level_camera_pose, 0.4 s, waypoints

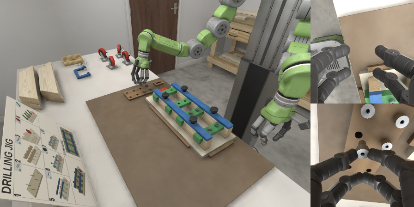R -109 541 914, -22 94 -26, 76 0 -65, 10, tips 18 -12 146, 18 14 146, -18 5 143, -18 -5 143. L 379 470 417, 0 100 0, -94 0 -34, 33, tips 19 24 147, 18 -25 147, -18 -24 147, -18 24 147. Base. Camera 1481, -1 61 79, 100 1 0
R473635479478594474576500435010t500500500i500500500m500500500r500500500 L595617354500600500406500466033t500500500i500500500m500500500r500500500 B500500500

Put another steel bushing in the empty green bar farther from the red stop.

R486624464478594474576500435000t500526485i500462476m500471480r500529480 L595617354500600500406500467033i500499501m500500499r500501500
